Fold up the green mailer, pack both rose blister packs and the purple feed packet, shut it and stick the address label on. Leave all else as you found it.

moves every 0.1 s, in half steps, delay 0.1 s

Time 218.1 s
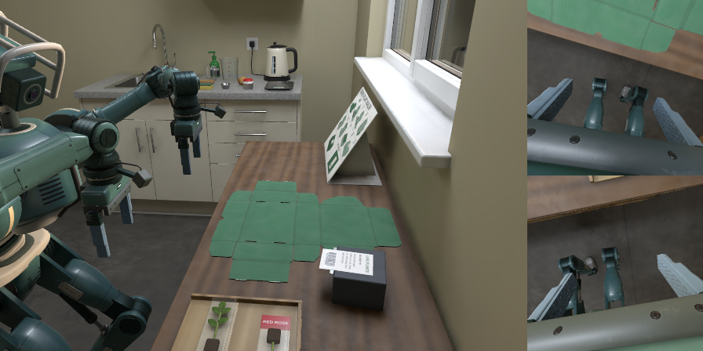C525 R425617419500600501492501400110e382574358 L451610498500600499493499400110e421567565

hold
R500496500 L500496500
R500486500e500488500 L500488500e500488500
R500474500e500472500 L500474500e500472500
R500464500e500462500 L500462500e500462500
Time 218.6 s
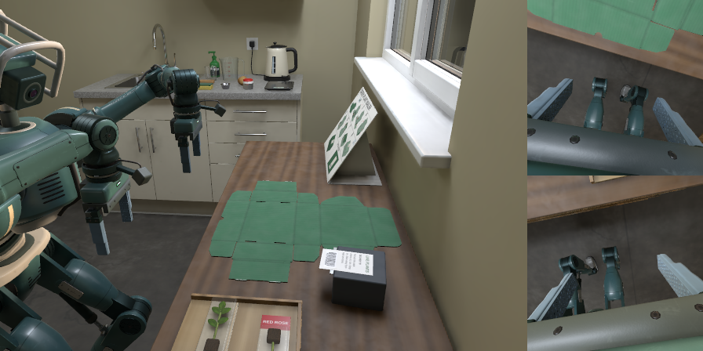C525 R425614419500600501492501400110e382571358 L451606498500600499493499400110e421564565

R500454500e500458500 L500454500e500458498
R500450500e500456502 L500450500e500456498
R500452500e500456500 L500450500e500456498
R500458500e500458500 L500458500e500458500
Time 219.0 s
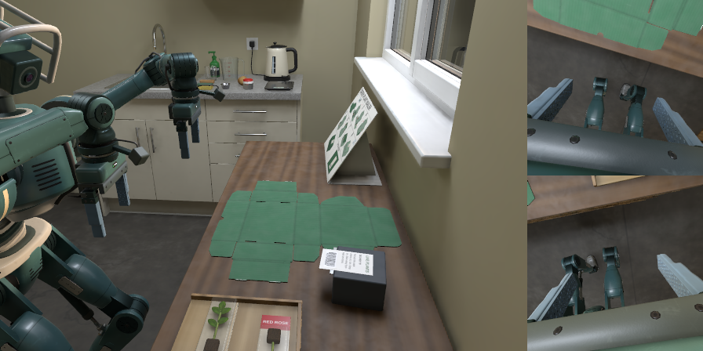C525 R425605419500600501492501400110e382564358 L451597498500600499493499400110e421557565

R500458500e500458500 L500460500e500458500
R500458500e500458500 L500460500e500458500
R500460500e500460500 L500458500e500458500
R500460500e500460500 L500460500e500460500
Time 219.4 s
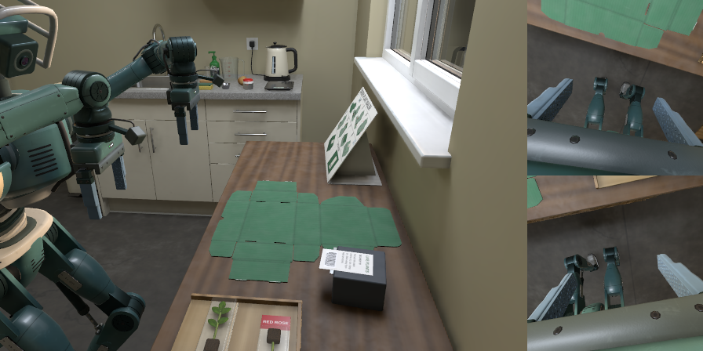C525 R425595419500600501492501400110e382555358 L451588498500600499493499400110e421548565

R500460500e500460500 L500460500e500460500
R500462500e500460500 L500462500e500460500
R500462500e500460500 L500462500e500460500
R500460500e500460500 L500460500e500460500
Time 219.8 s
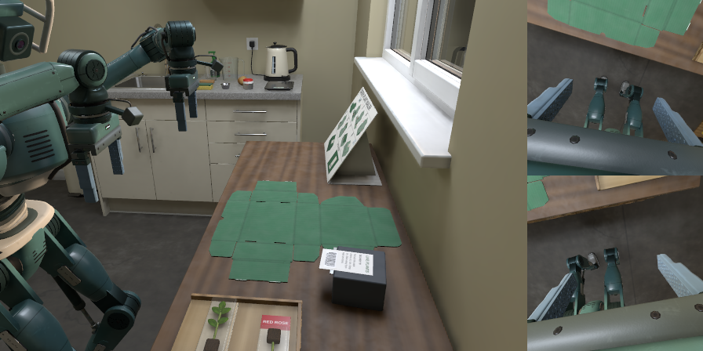C525 R425587419500600501492501400110e382546358 L451579498500600499493499400110e421539565

R500460500e500460500 L500460500e500460500
R500464500e500462500 L500464500e500462500
R500472500e500464498 L500472500e502466502
R500484500e500476498 L500484500e502476502
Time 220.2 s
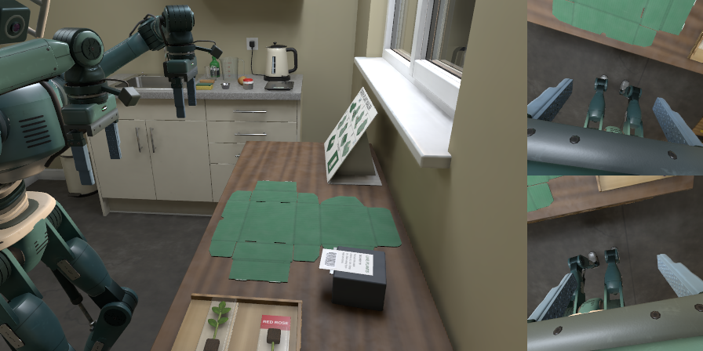C525 R425578419500600501492501400110e382537358 L451571498500600499493499400110e421530565

hold
hold
hold
hold
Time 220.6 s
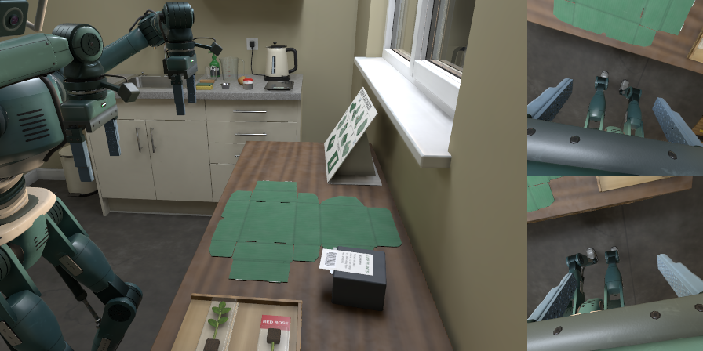C525 R425578419500600501492501400110e382534358 L451570498500600499493499400110e421528565

hold
B501501500
B504505499
B508511498
B512517497
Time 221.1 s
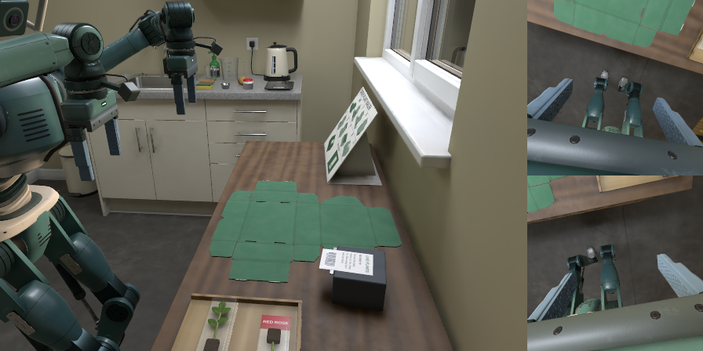C525 R426577420500600501492501400110e383534360 L452570498500600499493499400110e423528567

B516522496
B520526495
B523530495
B524533494
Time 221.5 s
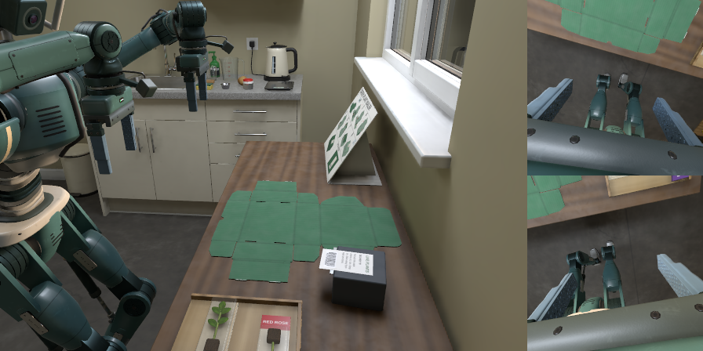C525 R432577427500600501491501400110e388534366 L459570505500600499492499400110e430528573

B525535494
B526535494
B527535494
B526534493
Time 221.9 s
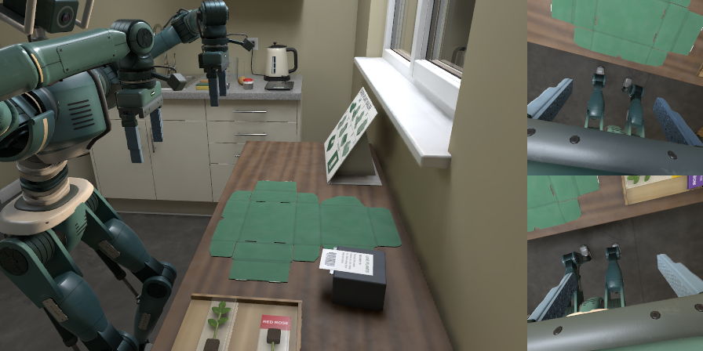C525 R445577441500600501489501401110e401534383 L474570519500600499490499401110e447528589

B524532494
B521528495
B518524496
B514519496
